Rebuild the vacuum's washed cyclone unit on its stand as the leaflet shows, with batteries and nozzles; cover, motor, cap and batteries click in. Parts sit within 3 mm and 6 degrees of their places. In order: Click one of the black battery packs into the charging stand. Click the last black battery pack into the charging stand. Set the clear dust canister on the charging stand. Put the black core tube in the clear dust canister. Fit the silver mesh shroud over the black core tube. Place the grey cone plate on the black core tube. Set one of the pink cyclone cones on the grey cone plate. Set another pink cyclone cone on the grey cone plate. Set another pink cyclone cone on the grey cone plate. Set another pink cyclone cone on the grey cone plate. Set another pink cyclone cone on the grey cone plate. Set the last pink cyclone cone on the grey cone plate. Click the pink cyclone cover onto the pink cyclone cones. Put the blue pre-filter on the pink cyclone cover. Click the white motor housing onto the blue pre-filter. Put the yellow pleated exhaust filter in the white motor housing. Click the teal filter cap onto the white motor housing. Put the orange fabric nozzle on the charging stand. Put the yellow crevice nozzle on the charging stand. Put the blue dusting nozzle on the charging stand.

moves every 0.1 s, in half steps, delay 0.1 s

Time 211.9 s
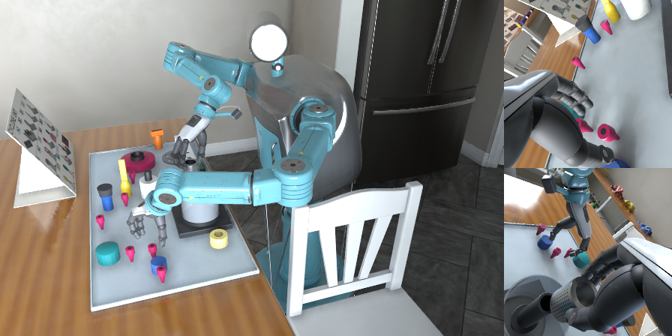C529 R459650528492599491433488426045t515517624i521577626m505577626e441597614 L434679482500600500585500447060t515491625i521415625m504415626e523628467

R517504489t500511498i500493499m500498499e511500483
Rt500509499i500494499e502502495
Rt501506499
R500500500t501505500i500496500
Rt501504500
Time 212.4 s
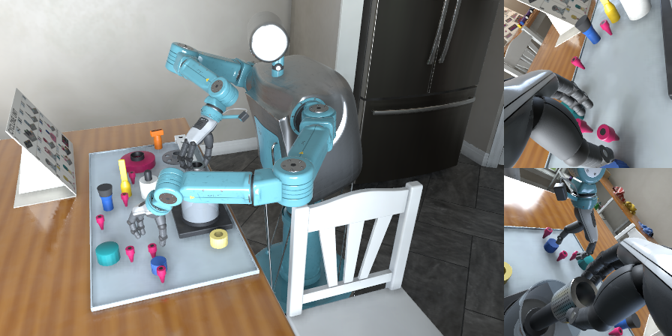C529 R461650527492599491433488426044t515518624i521576625m505577625e443597612 L434679482500600500585500447060t515491625i521415625m504415626e523628467

R502502499501500497500m500499500
R504504500
R503510501501500497500t500504499i500497499
R501516502t500503499
R500516500i500498499
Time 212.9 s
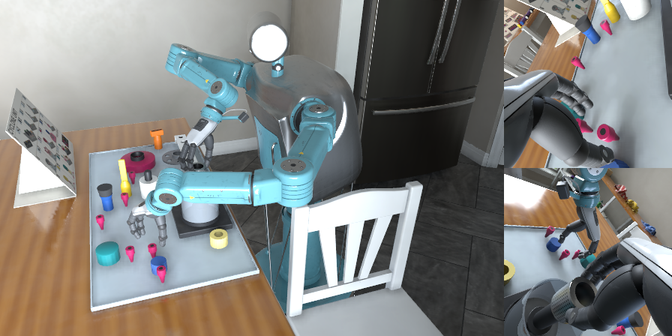C529 R462652527494599492433490426045t515517625i521576626m505577625e443598611 L433679482500600500585500447060t515491625i521415625m504415626e523628467

R500512500t500505500i500497500
Rt501510499i500495500m499498500
Rt501514498i499492499m500497500
Rt501513498
Rt500509499i499493499
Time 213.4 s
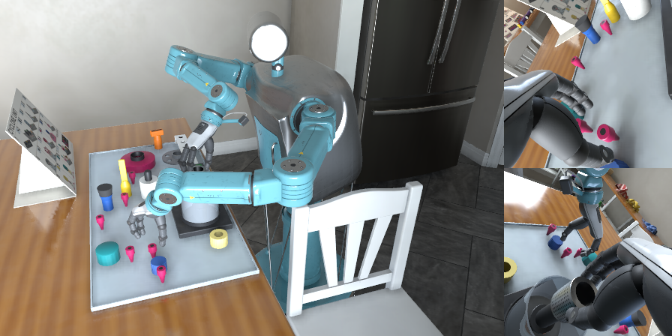C529 R462654527494599492433490426043t515519624i521576626m504577626e442600611 L433679482500600500585500447060t515491625i521415625m504415626e523628467

R500504500t500505499i500496499m500498499
R500524500t500504500m500499500e490536495
R500548500t500503500i500497500e484568491
R500560500e484574493
R500560500i500498500e491566493
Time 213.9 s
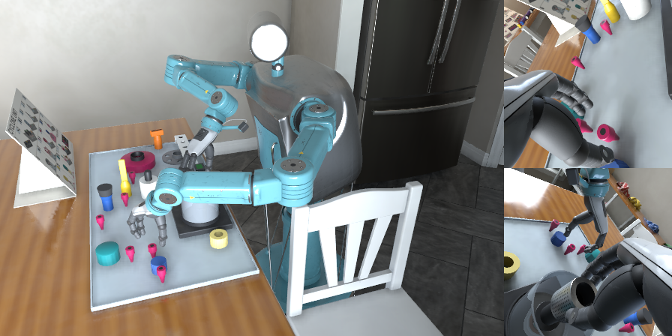C529 R462661527494600492433490426045t515517625i521576625m504577626e440607610 L433679482500600500585500447060t515491625i521415625m504415626e523628467

R501554502t501503500e492566497
R500546500e495562498
R500530500e497546499
R500516500e498530501
R500506500t500502500
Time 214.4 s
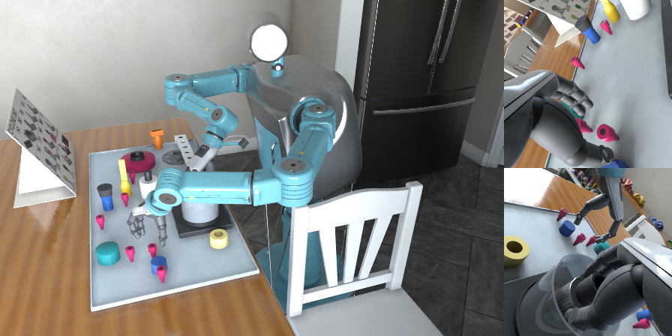C529 R462672527494599492433490426045t516517625i521576626m504577626e438624609 L433679482500600500585500447060t515491625i521415625m504415626e523628467

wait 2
Ri500499500m500500499
R500500500t500501500m500500499
Rt500499500i500501500m500501500
R500496500i500502500m500501501
R500486500t500498500i500502500m500502501
R500474500t500497500i500503500m500503500
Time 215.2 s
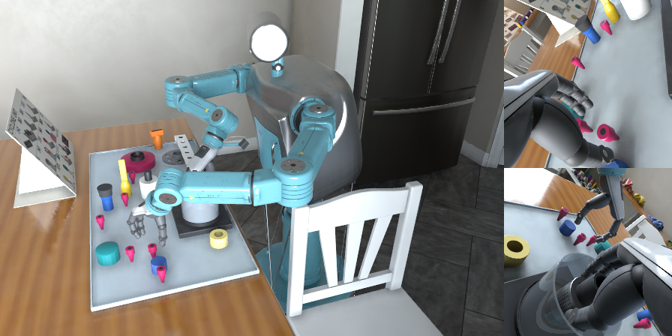C529 R462672527494599492433490426047t516516625i521577626m504578626e438624609 L433679482500600500585500447060t515491625i521415625m504415626e523628467

R500462500t500497500
R500458500m500501500
R500480500
R497508499m500499500
R499516498
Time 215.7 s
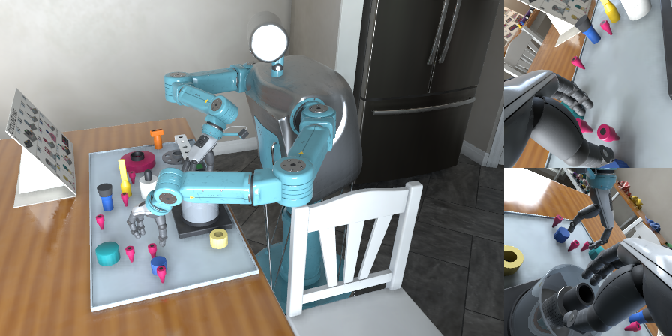C529 R462665527494599492433490426052t515513625i521580626m504581626e438621609 L433679482500600500585500447060t515491625i521415625m504415626e523628467

R500506500
hold
hold
R497480503t500498500i500503500m500503500
R491464510t500492500i500509500m500509500
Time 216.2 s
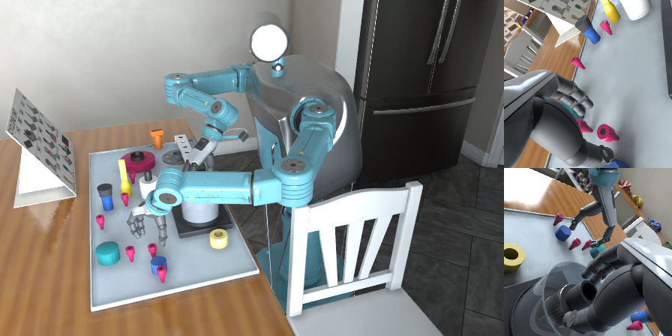C529 R462666527494599492433490426052t515513625i521580626m504580626e438621609 L433679482500600500585500447060t515491625i521415625m504415626e523628467

R472468534t500487500i500514500m500514500e480480538
R454486558502500499500t500483500i500516500m500516500e466488567
R441500576t500488499e459502589
R437510582503500497500e463510598
R434514585e469512604
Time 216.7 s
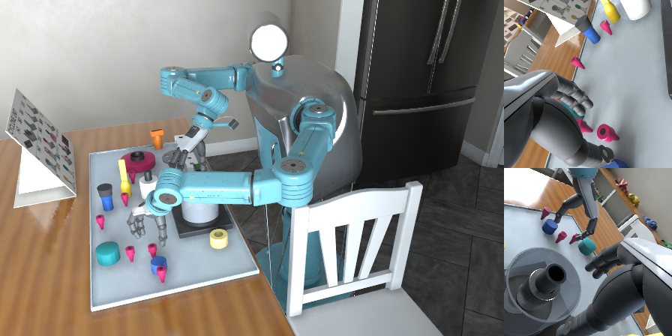C529 R453661538494600492433490426087t515496625i522598626m504597626e432619622 L433680482500600500585500447060t515491625i521415625m504415626e523628467

R434514585504500499500e477512607
R434516585504500499500e485512606
R434514585503500497500e494510607
R434516585503500497500e502510606
R434514585504500499500
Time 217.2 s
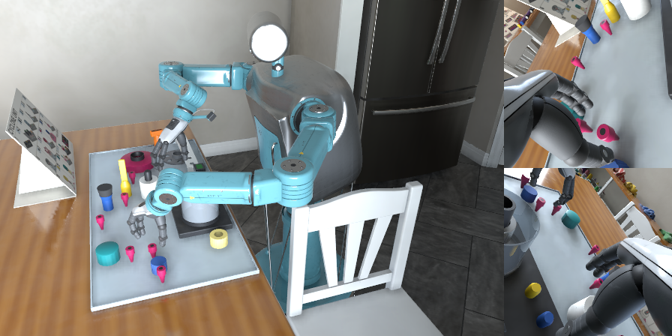C529 R435665561496600495433493426090t515495624i522599626m504599626e427622650 L433680482500600500585500447060t515491625i521415625m504415626e523628467

R436516585504500499500
R435518583504500499500
R434520583503502497500
R434522583503502497500e531504580
R435526583504500499500e533502575
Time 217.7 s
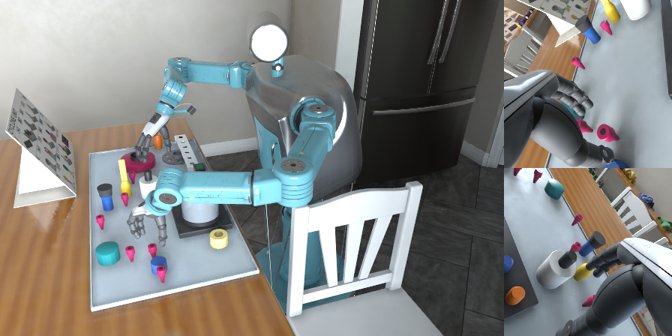C529 R418669583498600497433497426090t515495624i522599626m504599626e432625676 L433679482500600500585500447060t515491625i521415625m504415626e523628467

R437528582504500499500
R438528579
R441526576502500499500
R450522566502500499500
R459518554
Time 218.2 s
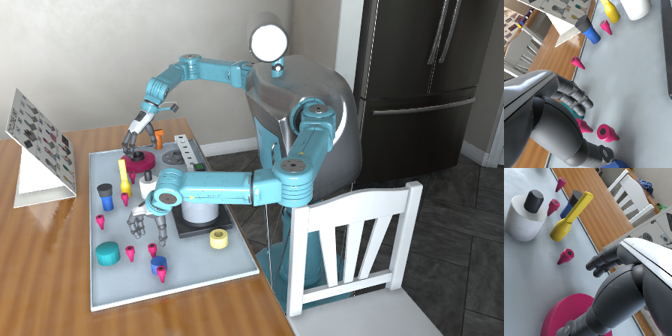C529 R401676605500600499433499426090t515495624i522599626m504599626e440627693 L433679482500600500585500447060t515491625i521415625m504415626e523628467

R468514540
R477510528
R489506515
R496502506
hold
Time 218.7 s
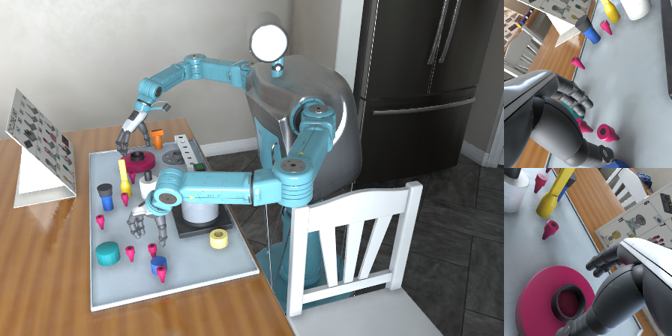C529 R394680614500600500433500426090t515495624i522599626m504599626e443628697 L433679482500600500585500447060t515491625i521415625m504415626e523628467

hold
R499516498t500507500i500495499m500495499
R501532497t500512500i500490499m500490499
R502534499t500513500i500489500m500489500
R500526500t500512500i500488500m500488500e499500498
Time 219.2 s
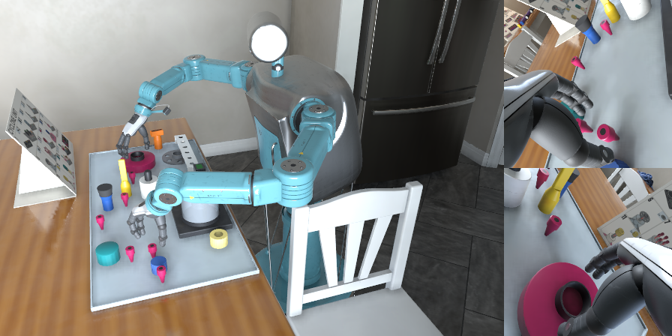C529 R394685614500600500433500426071t515505624i521590625m504590625e443630697 L433679482500600500585500447060t515491625i521415625m504415626e523628467

R500516500t500512500i500486500m500488500
R500510500t500511500i500488500m500488500
Rt500505500i500498500m500499500
Rt501518497i499492499m500497499
Rt503534491i499481496m500492498
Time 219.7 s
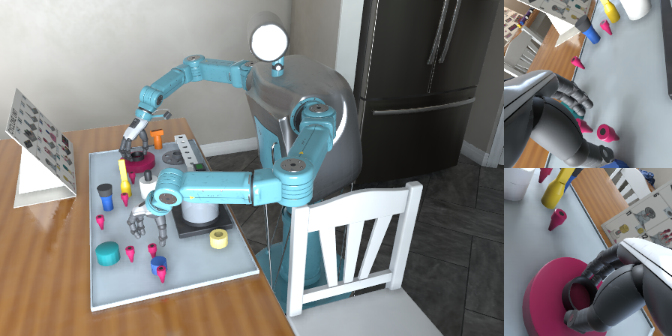C529 R394687614500600500433500426049t515515624i521578625m504579625e443630696 L433679482500600500585500447060t515491625i521415625m504415626e523628467

Rt504543484i499472492m500486496
Rt504540485i499471492
R500498500t504542484i499468491m501482496
R500482500t503538486i499470492m501483496
R496464500t503533489i499475494m501485497
R480452493t502527493i499481496m500489498
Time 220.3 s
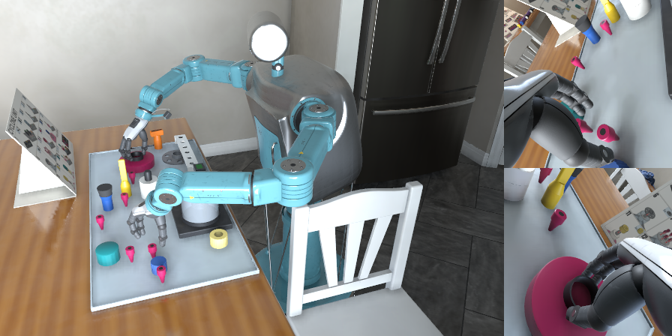C529 R394685614500600500433500426043t515519624i522577625m504578625e443629697 L433679482500600500585500447060t515491625i521415625m504415626e523628467

R460454485t502520496i499486498m500492499
R447480480t501513498i499490499m500494499
R447510480t501510498i499493499m500496499
R465528488t500508499i499495499m500497499
R485530495t500510499i500494499
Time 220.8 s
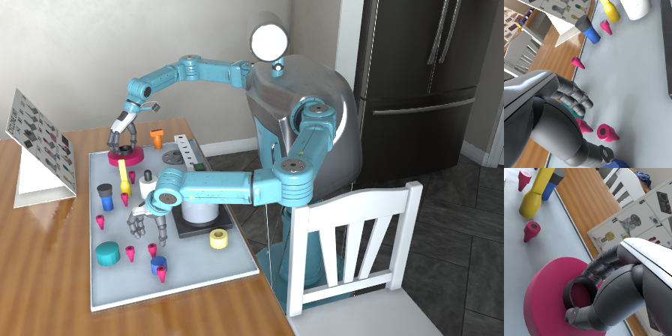C529 R383680610500600500433500426045t515517624i521577625m504578625e438629689 L433680482500600500585500447060t515491625i521415625m504415626e523628467

R497522499t501515498i500490499m500494499
Rt502525494i500484497m500492498
Rt502529492i499481496m501490497
Rm501490498
R503500501t502525494i499483497
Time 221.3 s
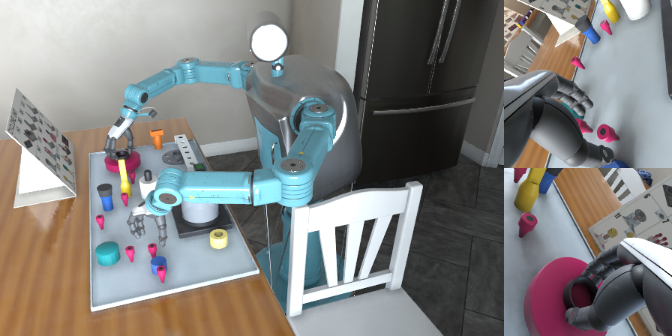C529 R382684610500600500433500426044t515518624i522576625m504578625e438630688 L433679482500600500585500447060t515491625i521415625m504415626e523628467

R503504503t502523495i499484497m500491498
R506508504502500499500t501522495i499485497
R505510502t501519496i499487497m500492498
R503512501t501517497i499489498m501493499
R500512500t501515497
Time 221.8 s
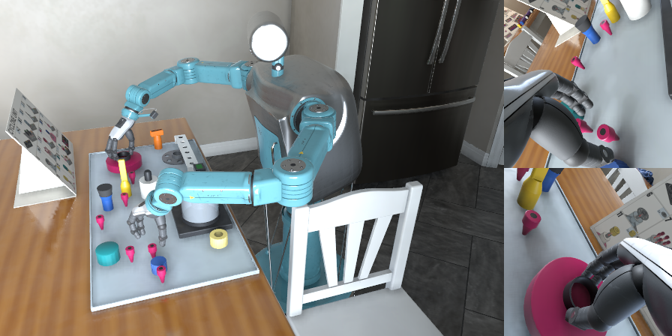C529 R383686610500600501433501426044t515518624i521576625m504577625e438631689 L433679482500600500585500447060t515491625i521415625m504415626e523628467

R498510501m501494499
Rt501517497
R500502500t501520496i500488498m500493498
Rt502523495i500486497m500492498
hold
Rt501518497i499489499m500494499
R500502500t500506500i499497500m500498500
Rt500499500i500501500m500501500
R500504500t500499500i500502500m500501500
Rt500499500i500502500m500502500
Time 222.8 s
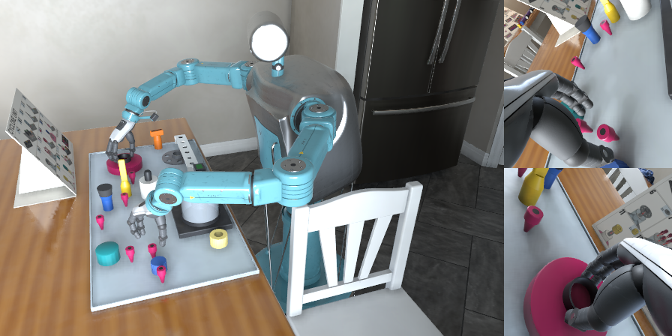C529 R383687610500600501433500426047t515516625i521577625m504578625e438631689 L433679482500600500585500447060t515491625i521415625m504415626e523628467

R500500500t500498500i500502500m500503500
R500494500t500494500i500506500m500506500
R500480500t500489500i500512500m500512500
R506468500500498500500t500485500i500515500m500515500
R532464500498490501500m500511500e509480518
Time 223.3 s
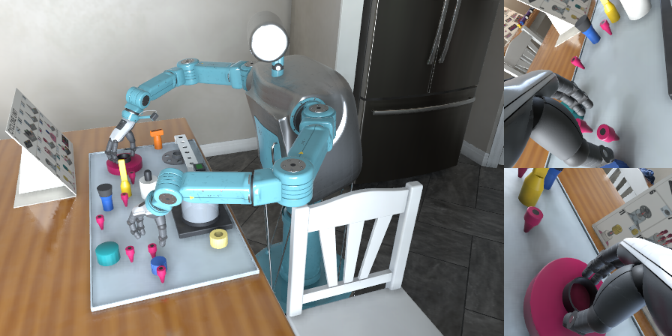C529 R383685610500600501433501426064t515508625i522586626m504587626e438630689 L433679482500600500585500447060t515491625i521415625m504415626e523628467

R561470498498480501500m500505500
R577486498497470503500
R581500499496464501500
R579508500496462500500
R577512498496462500500
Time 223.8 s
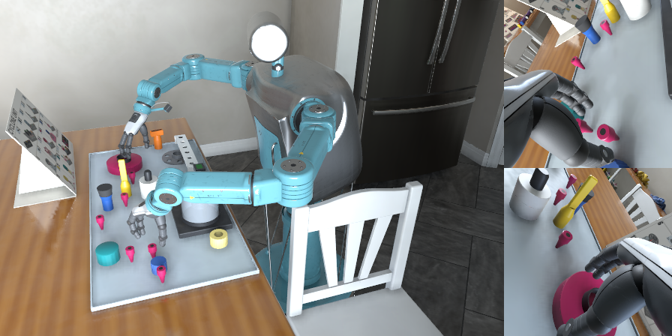C529 R400681610498600498452498412082t515498625i522595626m504595626e444629698 L433679482500600500585500447060t515491625i521415625m504415626e523628467

R575512499498464501500
R570512499497468499500
R555510498497478499500
R540508499499488498500
R522504500500494500500
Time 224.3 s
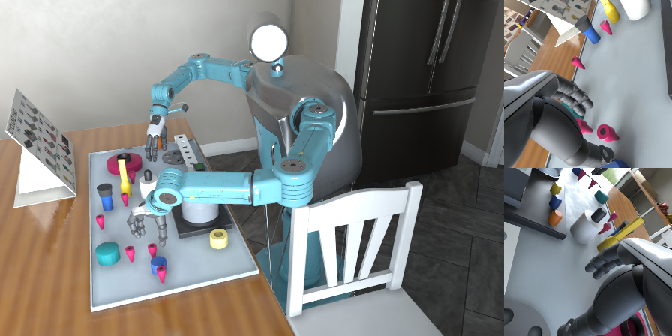C529 R416683610498600495477495403082t515498625i522595626m504595626e448630702 L433679482500600500585500447060t515491625i521415625m504415626e523628467

hold
hold
R500500500499500498500
hold
hold
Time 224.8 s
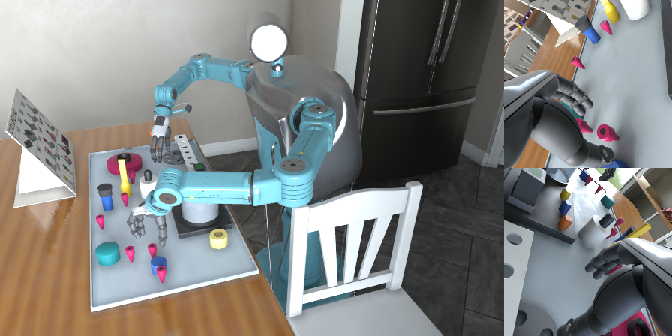C529 R419684610499600495479495402082t515498625i522595625m504595626e449630703 L433679482500600500585500447060t515491625i521415625m504415626e523628467

R499520498
R499538498
R497540499
R497532499
R500524500e496500495
